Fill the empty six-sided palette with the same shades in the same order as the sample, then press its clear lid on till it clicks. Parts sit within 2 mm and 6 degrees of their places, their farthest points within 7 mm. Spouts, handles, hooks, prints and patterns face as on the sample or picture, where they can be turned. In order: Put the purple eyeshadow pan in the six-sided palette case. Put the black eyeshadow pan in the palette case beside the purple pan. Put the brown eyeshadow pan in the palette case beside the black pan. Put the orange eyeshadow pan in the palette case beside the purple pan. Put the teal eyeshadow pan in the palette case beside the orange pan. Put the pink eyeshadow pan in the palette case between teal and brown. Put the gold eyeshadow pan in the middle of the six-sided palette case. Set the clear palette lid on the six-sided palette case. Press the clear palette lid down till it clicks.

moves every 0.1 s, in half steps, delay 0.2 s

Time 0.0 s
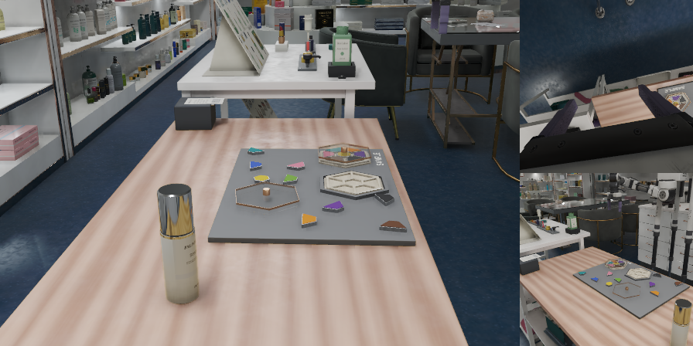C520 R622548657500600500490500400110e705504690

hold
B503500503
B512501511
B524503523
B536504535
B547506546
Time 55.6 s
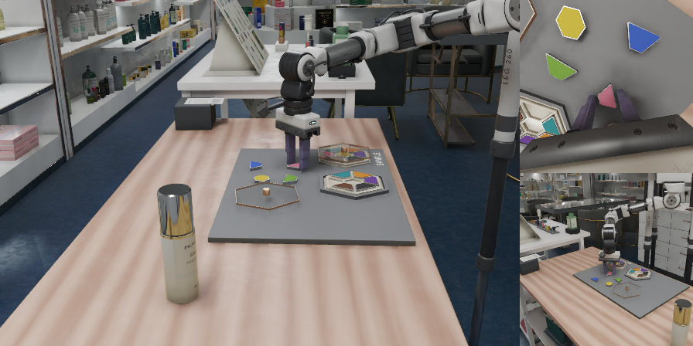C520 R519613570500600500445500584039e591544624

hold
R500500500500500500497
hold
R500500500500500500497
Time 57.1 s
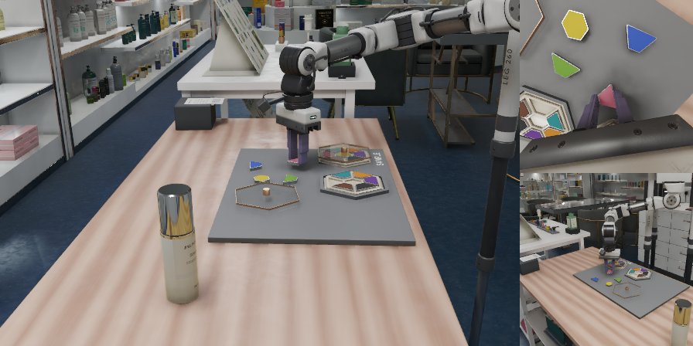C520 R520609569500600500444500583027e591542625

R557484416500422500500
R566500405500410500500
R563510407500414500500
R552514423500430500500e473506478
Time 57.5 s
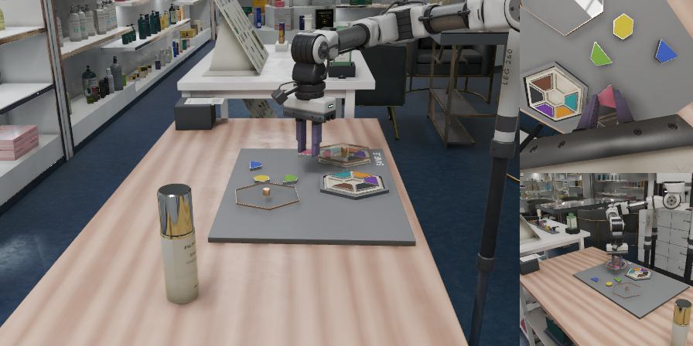C520 R527602559499600500419499559027e589539625

R535516451499454498500
R519514473499476498500
R506512491499490498500
R500508497
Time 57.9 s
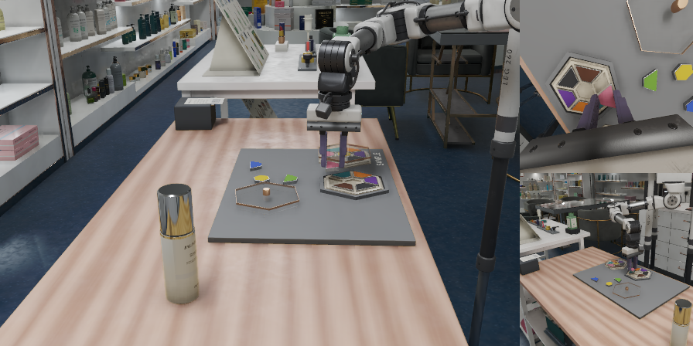C520 R538605543499600500401499513027e584539621

hold
R500502500
hold
hold
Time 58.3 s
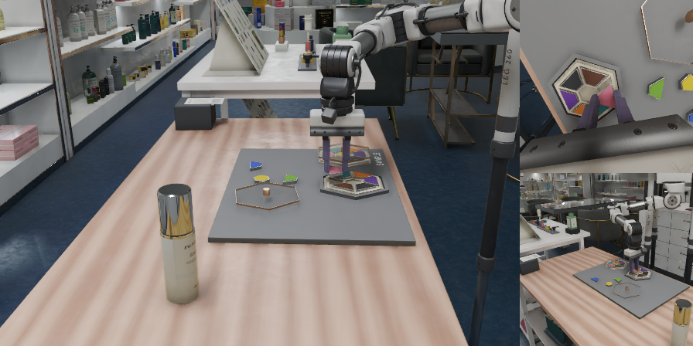C520 R538606542500600500400500508027e583540620

hold
R500506500
R500512497
R500518497
R500518497
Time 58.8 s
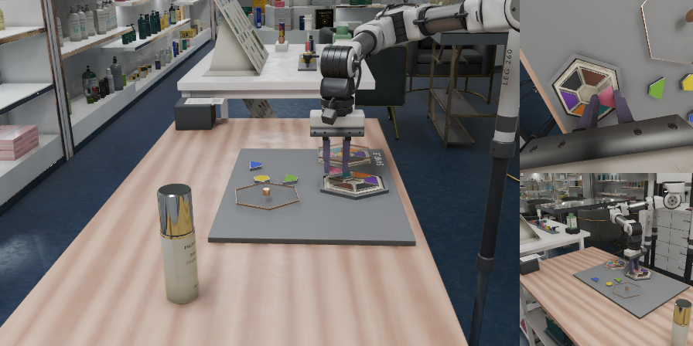C520 R538607542500600500400500508027e583540620

R502516499
R502512499
R500510500
R500508500501500502500
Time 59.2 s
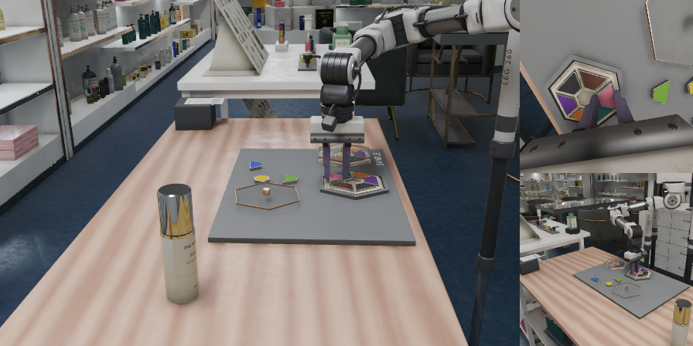C520 R539610541500600500400500508027e583541620

hold
R500502500
hold
hold
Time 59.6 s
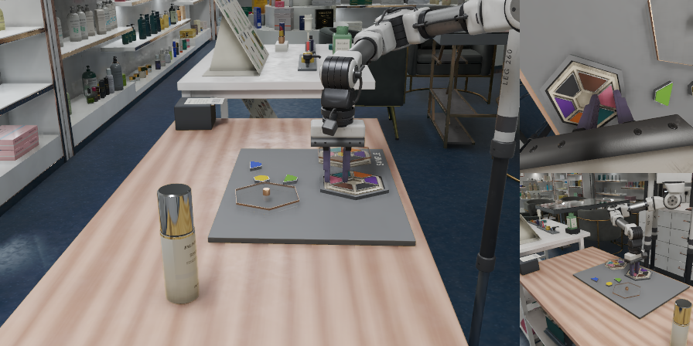C520 R538612541499600500400499508027e583542620

hold
hold
hold
R500500500500500500506
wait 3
R500494500
R500484500
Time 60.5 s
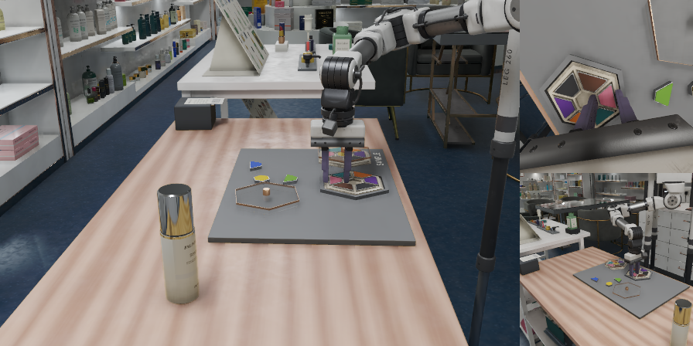C520 R538612541500600500400500508033e583542620

R498472501500500500511
R491460502
R475458507500496500500
R451464512500494500500
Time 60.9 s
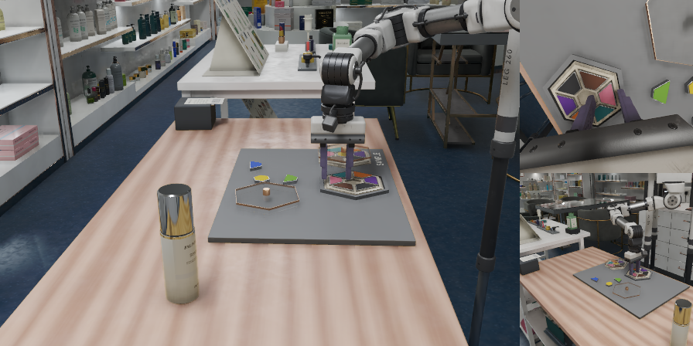C520 R538609541500600500400500508044e583541620

R428480517500490500500e481492485
R406496521500488500500
R394508525500486500500
R389514526500486500500
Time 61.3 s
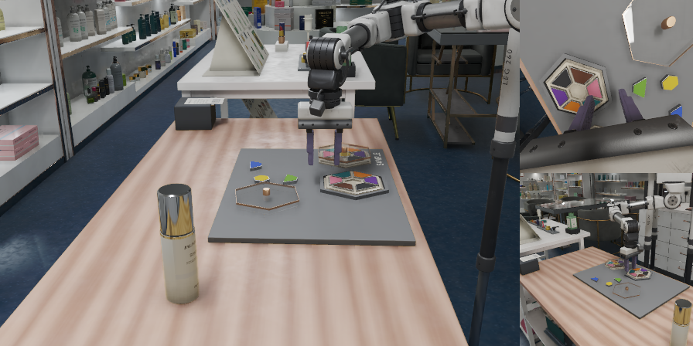C520 R530602544499600500400499504044e581536618

R395516524500488500500
R410516521498490501500
R434512515500492503500
R462510509
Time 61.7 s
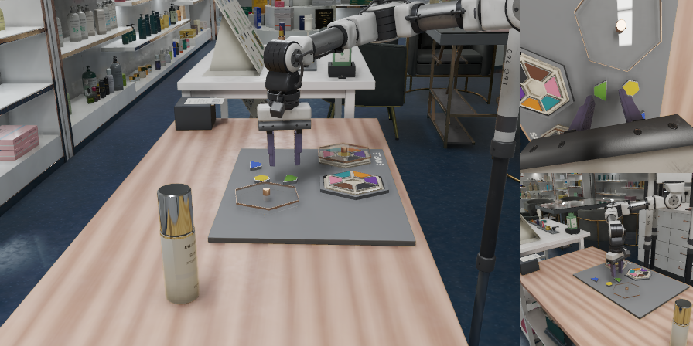C520 R509605549501600500400501495044e573536611

R484508505501498502500
hold
hold
hold
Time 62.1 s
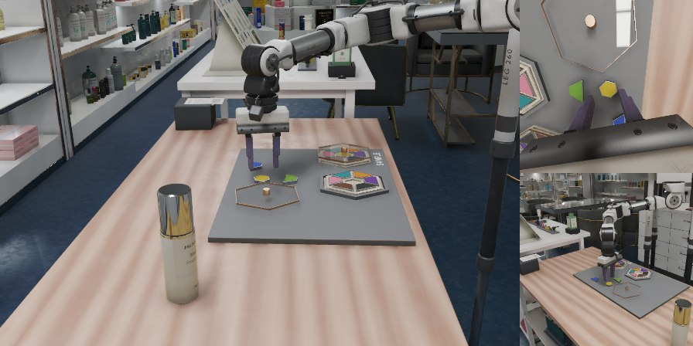C520 R499607551500600500400500492044e570537607

hold
hold
R498508497500496500500
R495516494500492500500
R495524494
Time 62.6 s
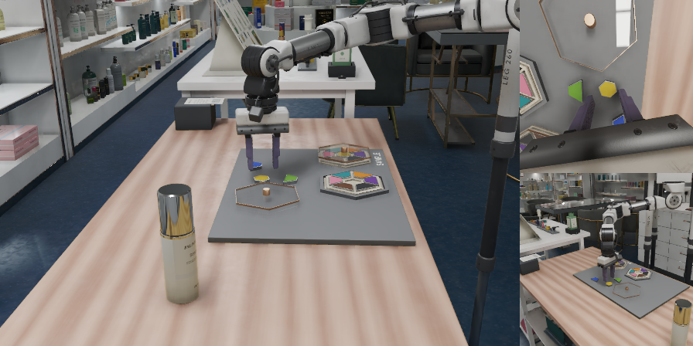C520 R499607551500600500400500491044e570537607

R496526495500496500500
R499520498
R499514498
hold
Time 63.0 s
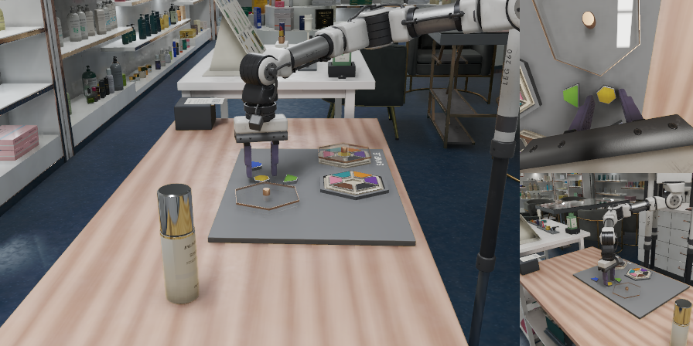C520 R498611550500600500401500487044e569539605

hold
hold
R500500500500500500497
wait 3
R500500500500500500497
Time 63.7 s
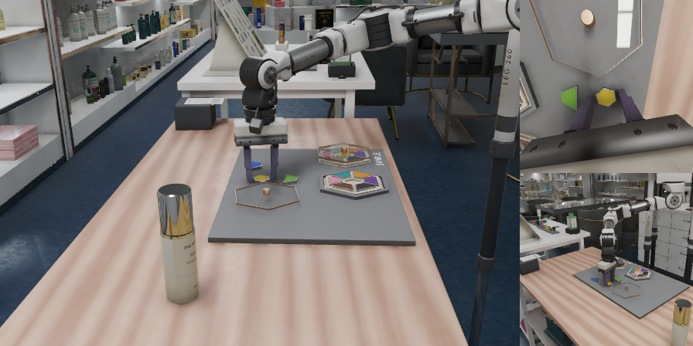C520 R498613550500600500401500487044e569540605

hold
R500500500500500500497
hold
R500500500500500500497
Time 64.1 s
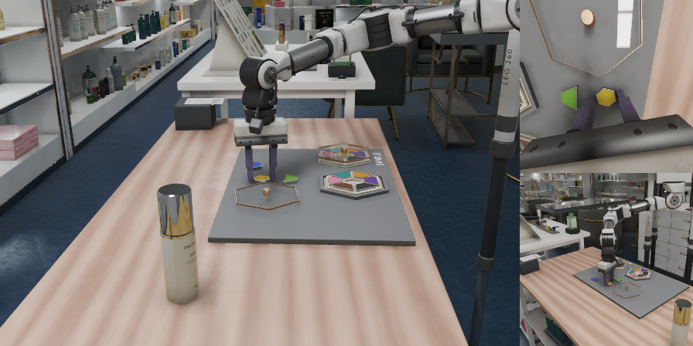C520 R498613550500600500401500487038e569540605

hold
R500500500500500500497
hold
R500498500500500500497
R500488500
R503476500500500500497
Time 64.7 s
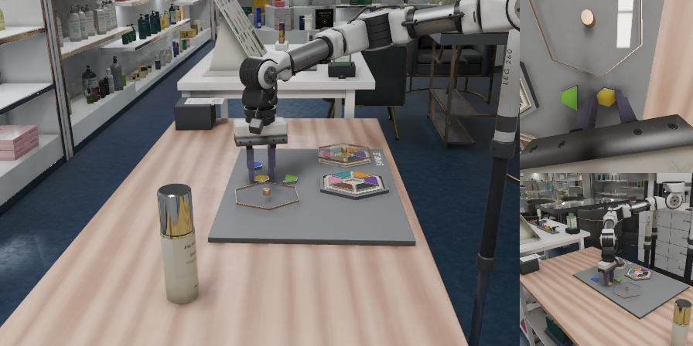C520 R498613550500600500401500487032e569540605

R507464500
R518456497500502500500
R544458492500506500500
R575468486500510500500e533496540
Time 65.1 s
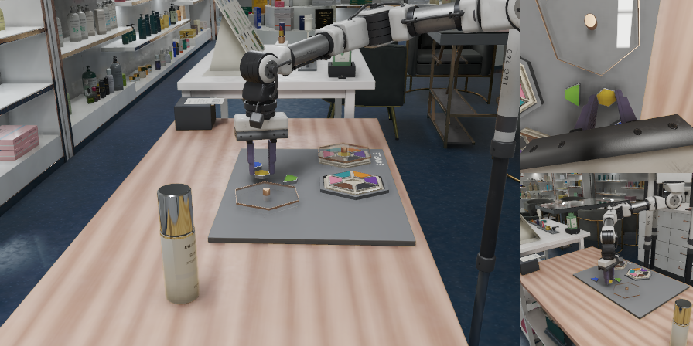C520 R499608550500600500401500487032e569536607

R608484481500514500500
R626494477500516500500
R637502476499518498500
R637508476500518497500
